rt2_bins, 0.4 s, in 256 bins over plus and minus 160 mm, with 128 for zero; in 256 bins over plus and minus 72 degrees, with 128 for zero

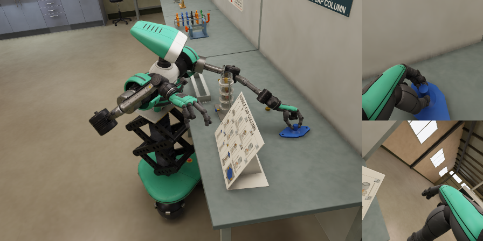R 553 -406 1143, 47 -25 -85, 86 -8 50, 96, tips 15 -10 123, 24 103 125, 6 103 125, -10 40 66, -22 39 59. L 795 129 844, 44 -25 -86, -76 -61 -21, 17, tips 15 -32 124, 24 -64 125, 6 -64 124, -10 -40 64, -21 -39 58. Base. Camera 1004 -1069 1740, -50 64 -58, 82 56 -11

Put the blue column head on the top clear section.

0 128 128 128 128 128 128 0 128 128 128 128 128 128 128 128 128 128 128 128 128 128 128 127 129 139 128 128 127 250 127 130 129 128 129 128 128 128 128 128 128 125 129 128 126 128 128 128
